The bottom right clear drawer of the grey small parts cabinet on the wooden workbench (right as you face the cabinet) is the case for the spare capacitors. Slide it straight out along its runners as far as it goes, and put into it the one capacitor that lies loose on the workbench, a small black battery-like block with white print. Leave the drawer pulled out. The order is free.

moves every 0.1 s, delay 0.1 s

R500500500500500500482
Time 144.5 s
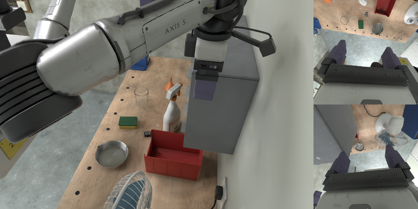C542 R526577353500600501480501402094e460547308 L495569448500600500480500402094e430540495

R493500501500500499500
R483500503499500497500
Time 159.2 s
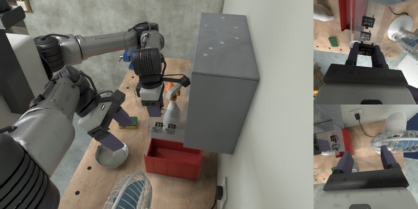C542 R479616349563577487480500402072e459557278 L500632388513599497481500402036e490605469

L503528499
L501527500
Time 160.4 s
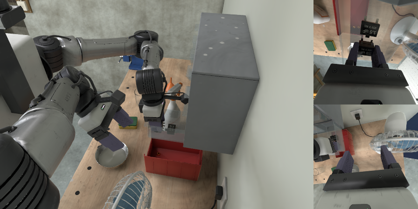C542 R479616349563577487480500402072e459557278 L501647388513599497480500402036e489614470

hold
L500498500
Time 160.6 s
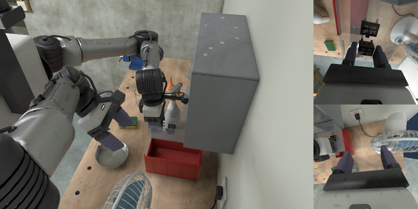C542 R479616349563577487480500402072e459557278 L501647388513599497480500402043e489614470

L500489500
L500478500
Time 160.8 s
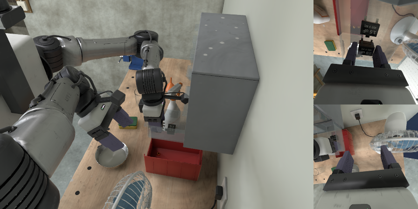C542 R479616349563577487480500402072e459557278 L501647388513599497480500402043e489614470

L498465500
L495457501e504475497
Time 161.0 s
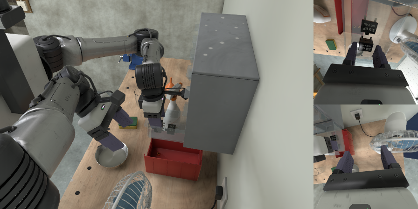C542 R479616349563577487480500402072e459557278 L501641388514599497481500402043e489611470

Re498503499 L487452502e501461501
L480452504e498454503
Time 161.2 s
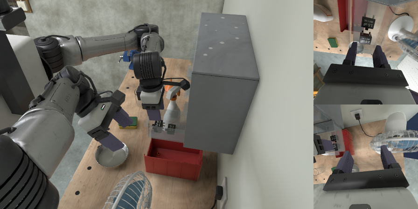C542 R479616349563577487480500402072e459557278 L500632388514599497480500402043e490606469

L479457505e495456505
L483467504e495468503
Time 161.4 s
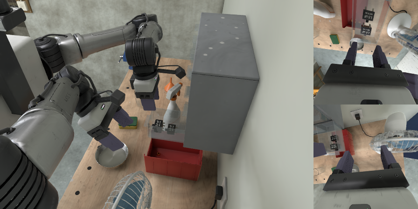C542 R479616349563576487480500402072e458557278 L495621389514599497480500402043e490597470

L489483502
hold
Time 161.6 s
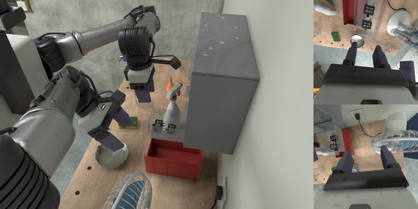C542 R479616350563577487480500402072e459557278 L492615390514599497480500402043e489590471

hold
hold
L500500500
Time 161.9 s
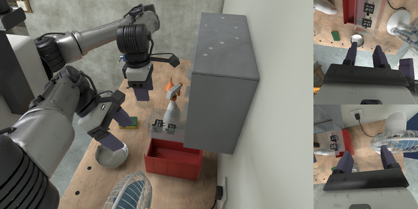C542 R479616349563577487480500402072e459557278 L492615390513599497481500402043e489588471

hold
L501500500
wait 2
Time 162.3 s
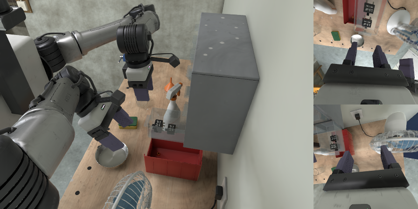C542 R479616349563577487480500402072e459557278 L492615390513599497480500402043e489588471

hold
hold
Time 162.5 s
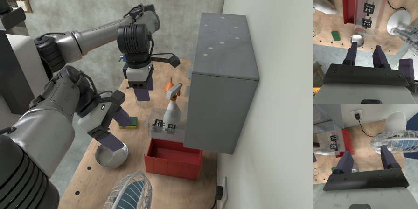C542 R479616349563577487480500402072e459557278 L492615390513599497480500402043e489589471

hold
hold
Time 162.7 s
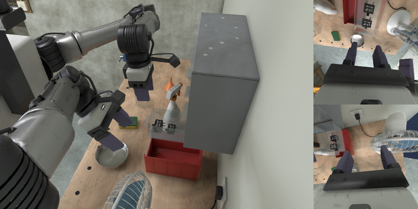C542 R479616349563577487480500402072e459557278 L492615390513599497480500402043e489589471

hold
hold
